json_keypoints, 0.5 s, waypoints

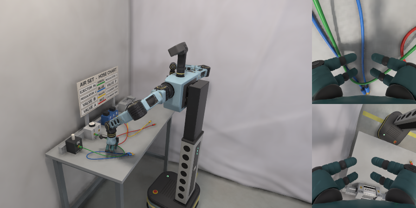R 319 -409 240, 0 0 -100, -50 87 0, 26, tips 19 -21 109, 19 22 109, -19 21 109, -19 -21 109. L 308 482 14, 0 0 -100, 39 -92 0, 26, tips 19 21 109, 19 -21 109, -19 -21 109, -19 21 109. Base. Camera -570 1391 971, 46 -78 -42, -85 -52 4
{"right": {"points": [318.6, -409.4, 360.4, 330.1, -429.4, 240.3, 307.1, -389.2, 240.4], "thumb": [18.6, -20.9, 109.2], "index": [18.6, 21.5, 109.2], "middle": [-18.6, 21.1, 109.0], "ring": [-18.6, -20.8, 109.1]}, "left": {"points": [307.4, 481.7, 134.2, 316.6, 460.2, 14.2, 298.5, 502.8, 14.1], "thumb": [18.5, 21.3, 109.3], "index": [18.6, -21.2, 108.7], "middle": [-18.6, -21.0, 108.9], "ring": [-18.6, 20.9, 109.0]}, "base": [0.0, 0.0, 0.000]}

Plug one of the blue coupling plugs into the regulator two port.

{"right": {"points": [318.6, -410.1, 360.2, 330.0, -430.1, 240.1, 306.9, -389.8, 240.2], "thumb": [18.6, -21.6, 109.4], "index": [18.6, 21.5, 109.3], "middle": [-18.6, 21.0, 109.1], "ring": [-18.6, -20.7, 109.2]}, "left": {"points": [303.3, 480.2, 108.4, 312.7, 458.7, -11.5, 294.7, 501.4, -11.6], "thumb": [18.5, 21.4, 109.3], "index": [18.6, -21.3, 108.6], "middle": [-18.6, -21.2, 108.8], "ring": [-18.6, 21.5, 108.9]}}
